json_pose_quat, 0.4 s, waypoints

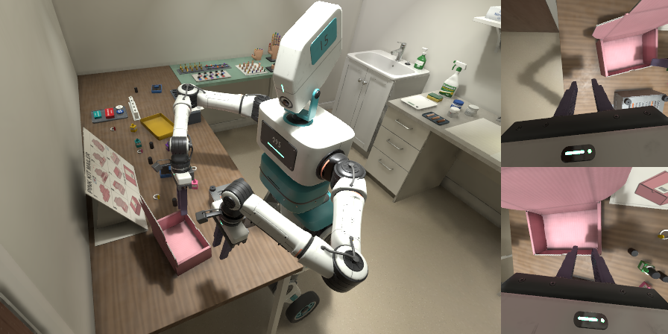R 468 -114 108, 13 21 -97, -11 -97 -22, 34. L 446 164 186, 12 -14 -98, 2 -99 15, 36. Base. Camera 675 640 953, -43 -64 -64, -85 52 5
{"right": {"position": [0.468, -0.114, 0.108], "rotation": [0.109, -0.990, 0.060, -0.060], "gripper": 0.034}, "left": {"position": [0.446, 0.164, 0.186], "rotation": [0.073, 0.996, 0.016, 0.058], "gripper": 0.036}, "base": [0.000, 0.000, 0.000]}

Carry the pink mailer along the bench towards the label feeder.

{"right": {"position": [0.474, -0.141, 0.086], "rotation": [0.008, -0.998, 0.061, -0.005]}, "left": {"position": [0.443, 0.171, 0.191], "rotation": [0.078, 0.995, 0.023, 0.057]}}
